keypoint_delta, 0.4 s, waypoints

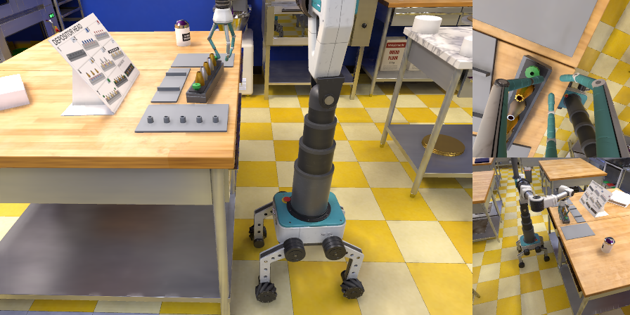R -60 464 1488, 0 100 0, 98 0 -20, 41, tips 0 -25 199, 24 14 199, -24 14 199. Base. Camera 1438, -1 56 83, 100 2 0

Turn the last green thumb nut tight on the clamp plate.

R470501498495500500504499499t500494500i499500500m501500500 B500500500
